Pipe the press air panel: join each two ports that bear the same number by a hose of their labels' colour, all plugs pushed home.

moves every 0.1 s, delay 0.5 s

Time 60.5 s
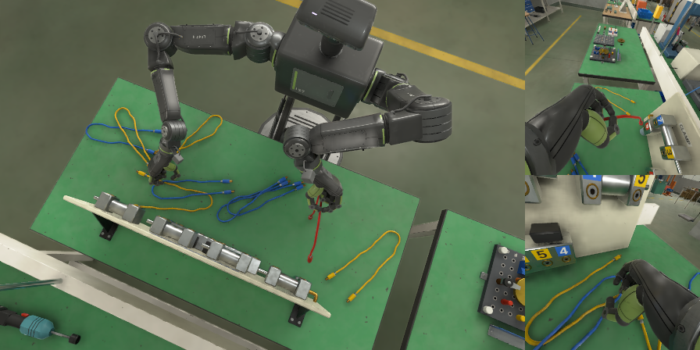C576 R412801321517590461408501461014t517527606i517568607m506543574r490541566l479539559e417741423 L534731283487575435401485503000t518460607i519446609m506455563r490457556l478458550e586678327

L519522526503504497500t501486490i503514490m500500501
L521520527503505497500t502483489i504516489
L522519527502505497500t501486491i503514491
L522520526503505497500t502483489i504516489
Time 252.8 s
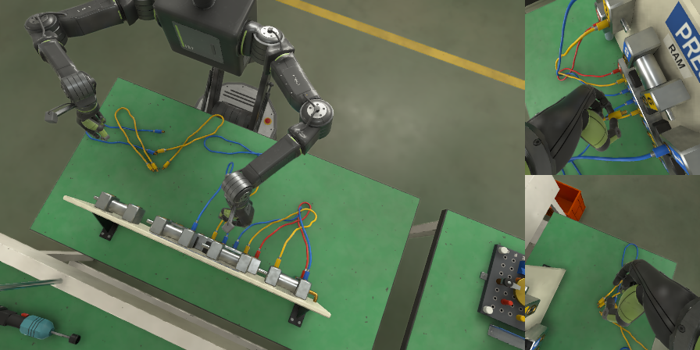C576 R370758345534579450425555536014t517526606i517567608m507543574r490540566l478539559e334726421 L471769280441580490422446531002t518466606i519443608m506454562r489456555l478458550e534722347

L502499502499500499500
hold
hold
hold
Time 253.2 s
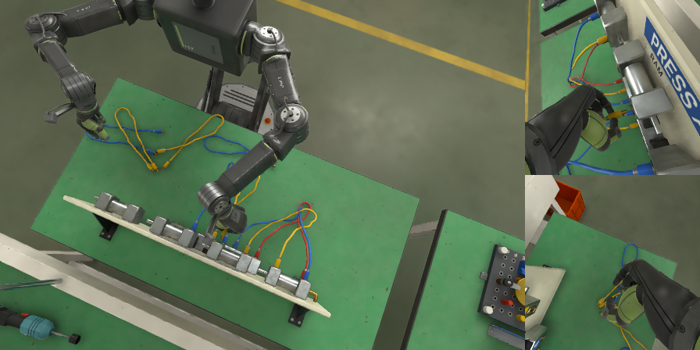C576 R369759345535579450425556536014t517526606i517567608m507543574r490540566l478539559e334726421 L468769274461591487409464523002t519466606i519443607m506454562r489456555l478458551e517719343

hold
L498498500
L497497500
L497498498
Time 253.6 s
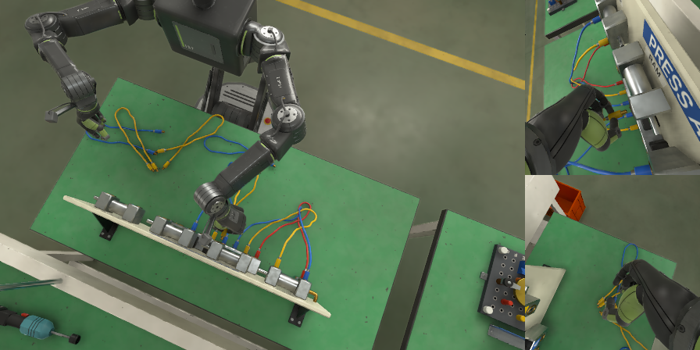C576 R370758345534579450425556536014t517526606i517567608m507543574r490540566l478539559e334726421 L469769274461591486409465523002t519466606i519443607m506454562r489456555l478458551e517719343

L498498497
L498499495
L497499494
L498499496
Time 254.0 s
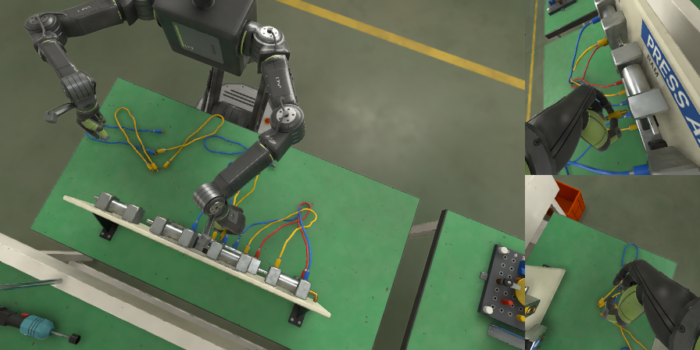C576 R370759345534579450425556536014t517526606i517567608m507543574r490540566l478539559e334726421 L468769273461591486409465523002t519466606i519443607m506454562r489456555l478458551e516718342

Lt503487493i503513492
Lt503484492i503515490
Lt504482490i504517488
Lt504480488i504519486
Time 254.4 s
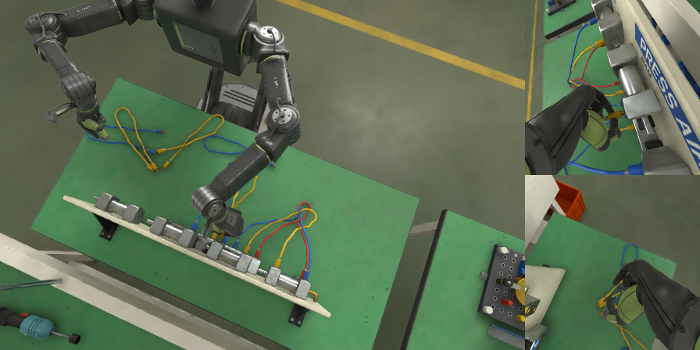C576 R370758345534579450425556536014t517526606i517567608m507543574r490540566l478539559e334726421 L467769271462591486409465523002t517466606i518443608m506454562r489456555l478458551e513719342

Lt505478486i505521484
Lt505477486i505522484
L499499501
L504499511
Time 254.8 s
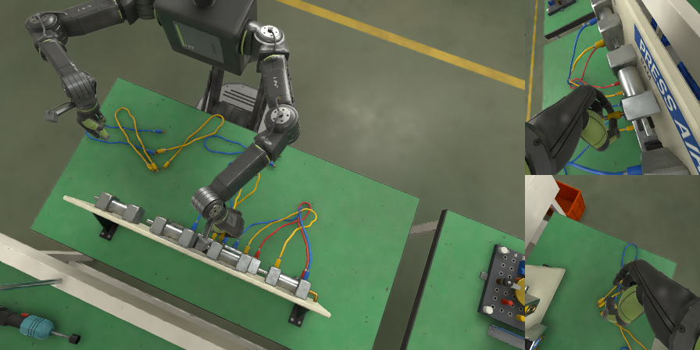C576 R370758345534579450425556536014t517526606i517567608m507543574r490540566l478539559e334726421 L467769271462591486409465522002t517465606i519443607m506454562r489456555l478458551e513719342

L510498522
L516498533t504479487i505520485
L517497538
L514498532t503477486i505521484
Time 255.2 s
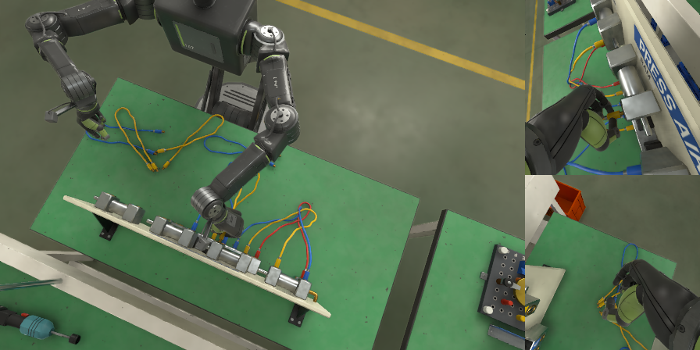C576 R370758345534579450425556536014t517526606i517567608m507543574r490540566l478539559e334727421 L467769271461591486409465523001t517465606i519443607m506454562r489456555l478458551e513719342

L509499521501500500500
L504499511e506497503
L501499505t501482489i504518487l501500500
L500499503t500486492i503515490m500500499r500500499l500500499
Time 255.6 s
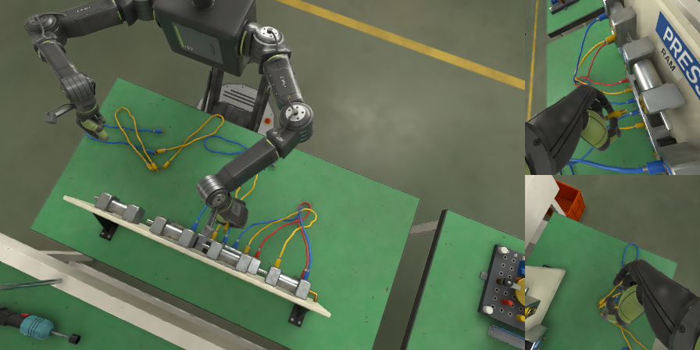C576 R370759345534579450425556536014t517526606i517567608m507543574r490540566l478539559e334726421 L472768283461591485409465523001t520465606i519443607m506454562r489456555l478458551e527718345

Lt500491495i502511493
hold
Ll501500500
hold
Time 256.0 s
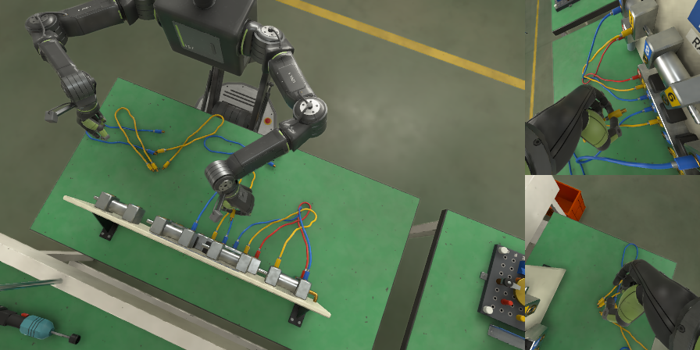C576 R370758345534579450425556536014t517526606i517567608m507543574r490540566l478539559e334726421 L475768289461591486409465523001t520465606i519443607m506454562r489456555l478458551e532717347

hold
hold
Lm500501501r500500501l501500501
hold
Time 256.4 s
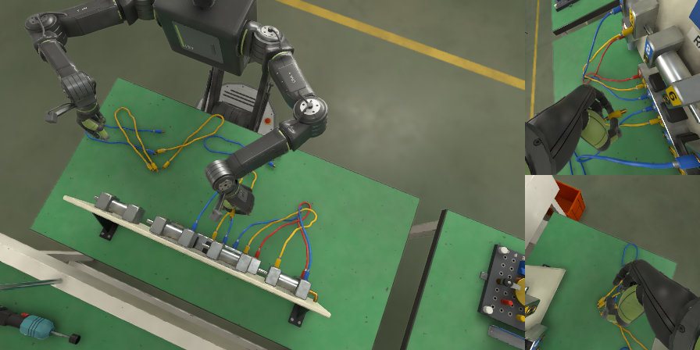C576 R370758345534579450425556536014t517526606i517567608m507543574r490540566l478539559e334726421 L475768289461591486409465523002t519466606i519443607m506454561r489457555l477458550e532717347

L499499499
L496499490499502501500
L492499482499504501500
L491499478498505501500
L490499478498505501500
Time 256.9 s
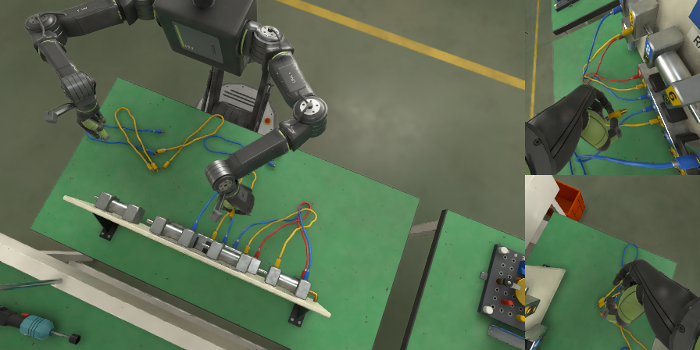C576 R370758345534579450425556536014t517526606i517567608m507543574r490540566l478539559e334726421 L475768289461591486409465523002t519466606i519443607m506455562r490457556l478458551e532717347

L491499478498505501500
L492499480498504501500
L494499486
L496499490
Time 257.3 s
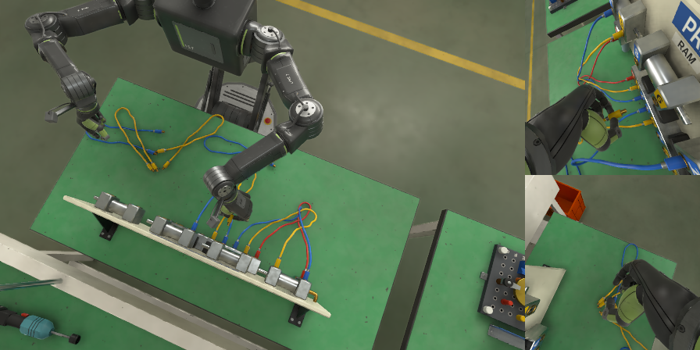C576 R370758345534579450425556536014t517526606i517567608m507543574r490540566l478539559e334726421 L472769282459590487411464528002t519466606i519443607m506455562r490457556l478458551e527718346

L497498492
L497498494
L498498498499500500500
Lt501488494i503512492
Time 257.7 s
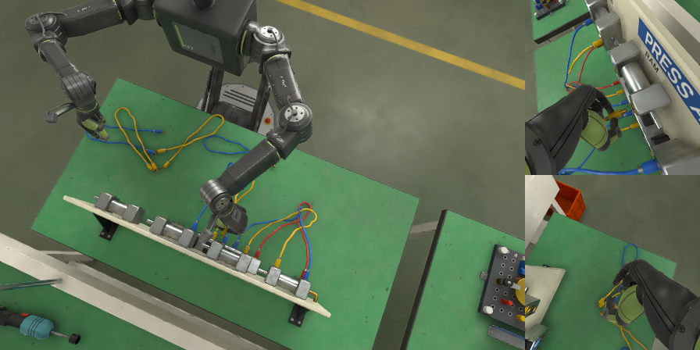C576 R370759345534579450425556536014t517526606i517567608m507543574r490540566l478539559e334726421 L468769273458590488413464533002t519466606i519443607m506455562r490457556l478458551e521719343

L499499499t501485493i503514491
Lt502483491i504516489
Lt502480489i504518487
Lt503478487i505520485
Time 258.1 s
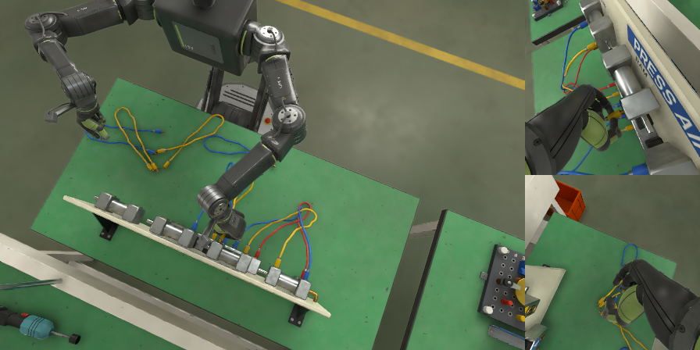C576 R370758345534579450425556536014t517526606i517567608m507543574r490540566l478539559e334726421 L467769271458590487413464533002t519466606i519443607m506455562r490457556l478458551e518719342

Lt503477486i505521484
hold
L497497497501498500500
L496496494501497499500
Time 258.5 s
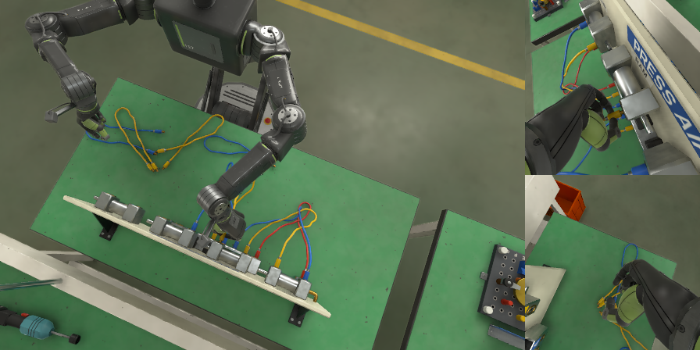C576 R370758345534579450425556536014t517526606i517567608m507543574r490540566l478539559e334726421 L467769270458590487413464533001t518465606i519443607m506455562r490457556l478458551e517720342

L495497493501497499500
L494497492501497500500
L493497491500497500500
L492498491500497500500
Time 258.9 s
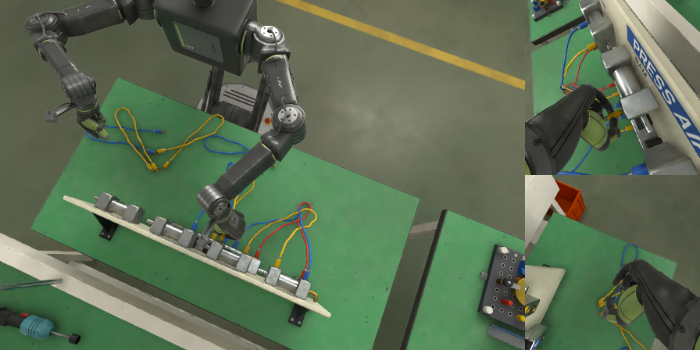C576 R370758345534579450425556536014t517526606i517567608m507543574r490540566l478539559e334726421 L467769270458590487412464532001t518465606i519443607m506455562r490457556l478458551e516719342

L492498491500498500500
L493498493500499500500
L495497494
hold
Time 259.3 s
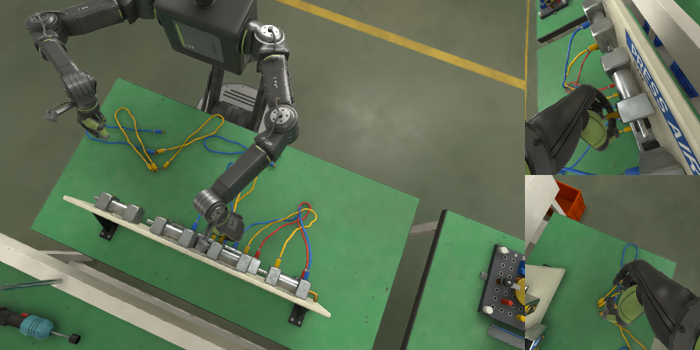C576 R370758346534579449425556536014t517526606i517567608m507543574r490540566l478539559e334726420 L467768269460591487410464527000t514464605i518443607m506455562r490457556l478458551e511720341

hold
hold
L497497498499504501500
L499498502498507501500
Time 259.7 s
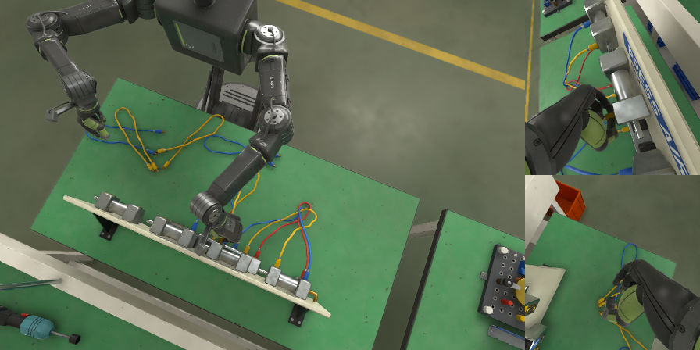C576 R370758346534579449425556536014t517526606i517567608m507543574r490540566l478539559e334726420 L466768268461591486410465524000t514464605i518443608m506455562r490457556l478458551e508720341

L500498504498507501500
L500498505498505501500t505478485i505522484
hold
L499498504
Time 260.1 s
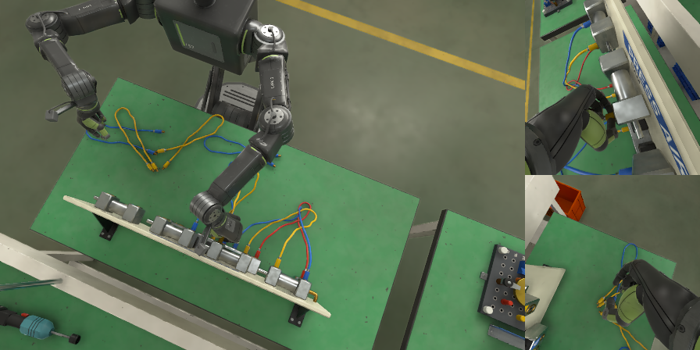C576 R370758345534579449425556536014t517526606i517567608m507543574r490540566l478539559e334726420 L466768268460591486410464526000t514464605i518443608m506455562r490457556l478458551e509720341

L499498504500501500500
hold
R502499502 Lt503483490i504517489
R508503503500499500500 L499498502t501494497i501507497
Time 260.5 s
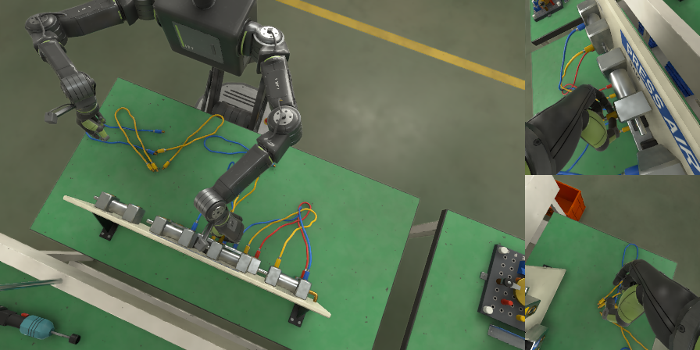C576 R370759345534579450425555536014t517526606i517567608m507543574r490540566l478539559e334726421 L466768268458590486413464533000t516464605i519443607m506455562r490457556l478458551e515720342

R516509505500497501500 L500499501t500501500i500499500
R527516507501493505500 L500499501500499500500t500503500i500497500
R537521508502488508500e512493484 Lt500505500i500496500
R544524508502484510500e516490480 L502496502t500510501i499491500m500501505r500502503l501502503
R548525510502483510500 L506491506t500506500i499491499m500501506r500501503l501503504
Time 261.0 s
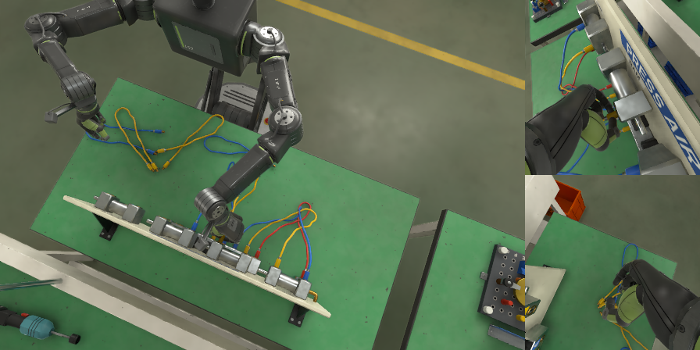C576 R370759345534579450425556536014t517526606i517567608m507543574r490540566l478539559e334727420 L466768268458590487413464533000t517464606i518443608m506455562r490457556l478458551e515719342

R549527511501482511500 L512481513501500501500i499495500m500500506r500502506l500501504
R549528511501482511500 L517474521503500502500m500500506r500501503l500501502
R548528510500482511500 L518475528501500501500i500501500m500500506l500500502
R548529510499482511500e538495470 L517483533499500499500r500500502e531489513
